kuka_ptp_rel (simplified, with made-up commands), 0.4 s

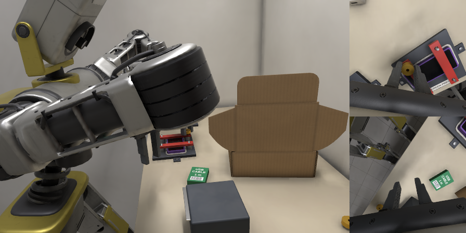R joints 108 18 -91 130 -74 83 -31, 241 -20 112, 0 0 -100, 62 79 0, 32. L joints -47 119 38 128 98 -69 -169, 339 263 48, 0 0 -100, -71 -70 0, 27. Torso joints 361. Base. Camera 333 -579 423, -4 94 -35, 100 1 -9

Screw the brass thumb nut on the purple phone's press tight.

L: PTP_REL {A1 0.00, A2 0.00, A3 -0.01, A4 0.01, A5 0.02, A6 0.00, A7 -0.30}
L: GRIP(42.1)
